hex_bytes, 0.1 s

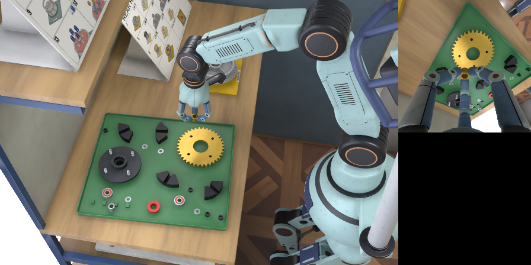R -2 1109 880, 1 100 -1, 0 -1 -100, 15, tips 0 -15 146, 14 8 146, -14 8 146. Base. Camera 1255, 1 81 59, 100 -1 0

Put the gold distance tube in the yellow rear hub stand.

8406917FC8057F989EFEF800800800800800800800800800800800800
